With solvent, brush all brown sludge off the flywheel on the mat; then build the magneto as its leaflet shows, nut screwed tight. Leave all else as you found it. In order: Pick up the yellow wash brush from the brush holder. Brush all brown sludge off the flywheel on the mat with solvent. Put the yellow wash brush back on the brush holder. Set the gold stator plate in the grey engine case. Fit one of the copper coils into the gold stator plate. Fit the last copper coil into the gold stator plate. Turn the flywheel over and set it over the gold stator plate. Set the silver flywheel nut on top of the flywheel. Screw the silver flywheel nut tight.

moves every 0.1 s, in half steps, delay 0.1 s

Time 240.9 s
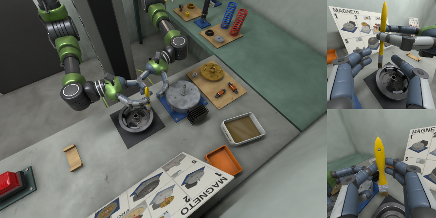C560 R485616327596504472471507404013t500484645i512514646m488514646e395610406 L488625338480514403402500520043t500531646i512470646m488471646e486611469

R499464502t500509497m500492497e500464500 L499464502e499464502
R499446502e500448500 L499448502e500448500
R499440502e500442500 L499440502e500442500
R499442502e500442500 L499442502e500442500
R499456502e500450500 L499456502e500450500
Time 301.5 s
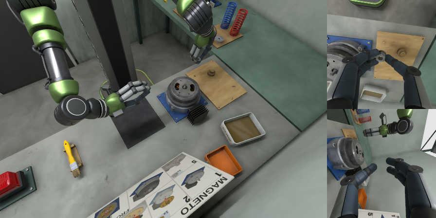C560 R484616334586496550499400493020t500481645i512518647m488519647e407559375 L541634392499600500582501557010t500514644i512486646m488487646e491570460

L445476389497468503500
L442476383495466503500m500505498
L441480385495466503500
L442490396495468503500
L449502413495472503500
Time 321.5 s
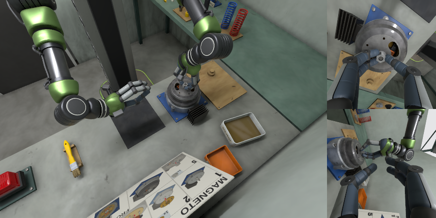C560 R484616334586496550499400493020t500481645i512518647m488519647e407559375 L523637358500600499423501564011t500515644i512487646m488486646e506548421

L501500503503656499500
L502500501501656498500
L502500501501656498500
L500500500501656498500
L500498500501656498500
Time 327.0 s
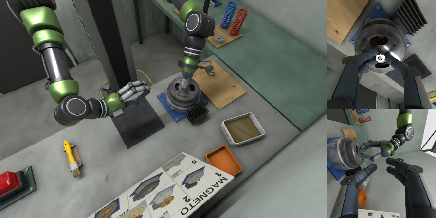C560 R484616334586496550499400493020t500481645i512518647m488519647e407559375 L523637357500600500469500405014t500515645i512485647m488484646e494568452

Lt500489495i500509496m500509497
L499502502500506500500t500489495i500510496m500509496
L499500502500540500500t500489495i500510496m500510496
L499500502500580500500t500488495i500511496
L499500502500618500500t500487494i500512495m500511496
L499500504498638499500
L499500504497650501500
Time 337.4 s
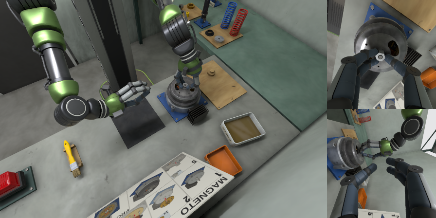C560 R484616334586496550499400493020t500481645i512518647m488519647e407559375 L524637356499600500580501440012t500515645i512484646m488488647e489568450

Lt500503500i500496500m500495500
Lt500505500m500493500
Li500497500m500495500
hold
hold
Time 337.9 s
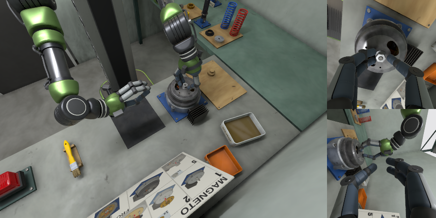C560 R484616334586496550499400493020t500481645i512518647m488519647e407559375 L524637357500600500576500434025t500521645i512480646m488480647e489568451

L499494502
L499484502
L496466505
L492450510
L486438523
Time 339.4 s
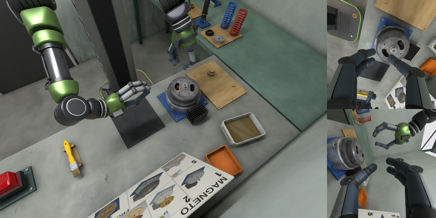C560 R484616334586496550499400493020t500481645i512518647m488519647e407559375 L517617367500600500576500434026t500522645i512479646m488479647e486571463

hold
hold
hold
hold
hold
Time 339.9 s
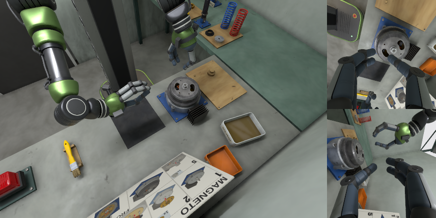C560 R484616334586496550499400493020t500481645i512518647m488519647e407559375 L517617368500600500576500434026t500522645i512479646m488479647e486571463

hold
hold
hold
hold
hold
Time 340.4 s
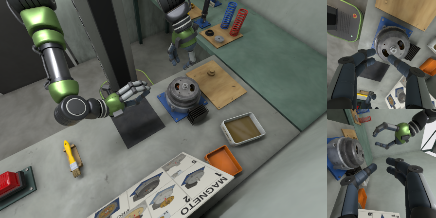C560 R484616334586496550499400493020t500481645i512518647m488519647e407559375 L517617368500600500576500434026t500522645i512479646m488479647e486571463

done
